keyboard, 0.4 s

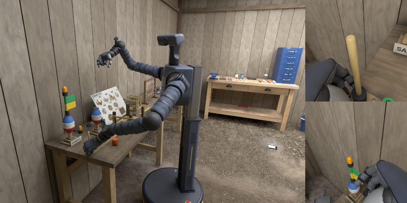R -341 133 1285, 4 77 -64, -100 0 -5, 33, tips 15 14 124, 15 79 125, 7 44 74, -10 40 66, -21 39 60. L -382 636 1007, -23 87 44, 88 -1 47, 13, tips 15 -27 124, 15 -66 126, 6 -44 74, -10 -40 66, -21 -40 59. Base. Camera 1428, 1 29 96, 100 -2 0

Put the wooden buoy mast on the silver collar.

L> a4 r43 w4 q1 x13 thumb 3 -23 -11 index 4 23 -12 middle 0 0 -4 ring 0 0 -4 little 1 0 -2
